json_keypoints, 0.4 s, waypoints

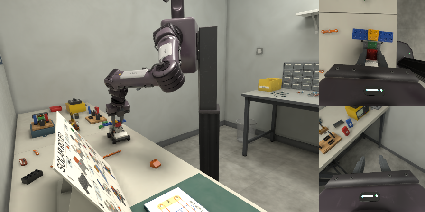R 457 -388 969, 77 0 -64, 0 -100 0, 42. L 355 249 898, 30 -33 -90, -73 -69 0, 30. Base. Camera -128 1164 1233, 25 -94 -25, -97 -25 -6
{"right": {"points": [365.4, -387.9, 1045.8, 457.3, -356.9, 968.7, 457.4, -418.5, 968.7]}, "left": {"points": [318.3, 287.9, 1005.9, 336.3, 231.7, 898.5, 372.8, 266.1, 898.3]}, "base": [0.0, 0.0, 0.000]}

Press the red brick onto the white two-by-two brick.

{"right": {"points": [365.6, -388.0, 1045.7, 457.6, -357.0, 968.6, 457.6, -418.6, 968.6]}, "left": {"points": [298.5, 307.4, 989.9, 341.4, 246.6, 895.3, 355.9, 260.3, 895.2]}, "base": [-0.1, 0.3, 0.000]}
